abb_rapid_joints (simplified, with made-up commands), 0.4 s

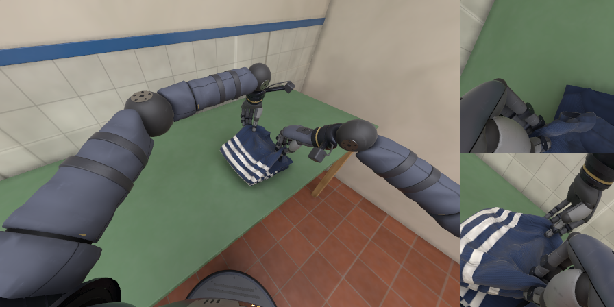R joints 58 52 -52 118 -114 57 -166, 532 -118 142, 19 20 -96, 68 68 28, 1, tips 16 38 126, 22 53 127, 4 54 127, -13 48 122, -28 49 109. L joints 96 2 -92 53 77 -80 57, 660 -25 141, -25 -1 -97, -96 -7 26, 1, tips 14 -34 125, 20 -51 126, 1 -50 127, -13 -48 122, -28 -49 110. Torso joints 608. Head 7 46. Camera 131 10 521, 69 8 -72, 12 -99 0
T_ROB_R: MoveAbsJ [57.7,52.1,-51.8,118.0,-113.8,57.0,-165.8], v10, fine, tool0;
T_ROB_R: g_MoveTo 0.9;
T_ROB_R: Set_thumb [15.7,37.8,125.6];
T_ROB_R: Set_index [21.9,53.5,126.6];
T_ROB_R: Set_middle [3.6,53.8,127.2];
T_ROB_R: Set_ring [-13.1,47.7,122.0];
T_ROB_R: Set_little [-27.9,49.1,109.4];
T_ROB_L: MoveAbsJ [96.0,1.9,-92.0,53.4,77.3,-79.8,56.7], v10, fine, tool0;
T_ROB_L: g_MoveTo 1.4;
T_ROB_L: Set_thumb [14.1,-34.5,125.3];
T_ROB_L: Set_index [20.3,-51.3,125.9];
T_ROB_L: Set_middle [1.3,-50.4,126.7];
T_ROB_L: Set_ring [-13.1,-47.6,122.3];
T_ROB_L: Set_little [-28.1,-49.4,109.6];
Set_torso [608.2];
Set_head [7.0,45.7];

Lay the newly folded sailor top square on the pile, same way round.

T_ROB_R: MoveAbsJ [55.9,53.1,-52.1,116.5,-113.4,54.5,-168.5], v50, fine, tool0;
T_ROB_R: g_MoveTo 0.0;
T_ROB_R: Set_thumb [19.5,75.2,107.4];
T_ROB_R: Set_index [18.8,31.3,116.5];
T_ROB_R: Set_middle [4.5,40.6,120.5];
T_ROB_R: Set_ring [-12.9,47.1,121.7];
T_ROB_R: Set_little [-27.8,49.8,109.3];
T_ROB_L: MoveAbsJ [94.5,-0.5,-92.3,49.6,76.5,-78.3,55.6], v50, fine, tool0;
T_ROB_L: g_MoveTo 0.0;
T_ROB_L: Set_thumb [19.4,-72.0,107.5];
T_ROB_L: Set_index [19.2,-30.6,117.0];
T_ROB_L: Set_middle [4.9,-38.5,120.3];
T_ROB_L: Set_ring [-12.8,-47.2,121.8];
T_ROB_L: Set_little [-28.0,-49.4,109.6];
